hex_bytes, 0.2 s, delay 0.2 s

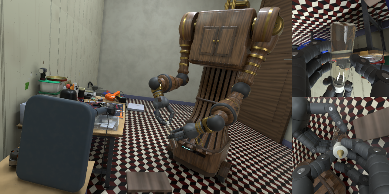R 160 301 870, 38 81 -45, -91 41 -3, 14, tips 0 -15 144, 23 10 146, 0 16 146, -23 -6 141. L 196 359 824, -68 59 43, -61 -13 -78, 31, tips 0 26 144, 23 -23 146, 0 -23 146, -23 -22 146. Camera 731, 3 20 98, 99 -15 0

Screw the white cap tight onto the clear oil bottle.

8097E1802801803BA0FF0800800800800800800800800800800800800800800800800800800DF3800800800800800800800800800800800800
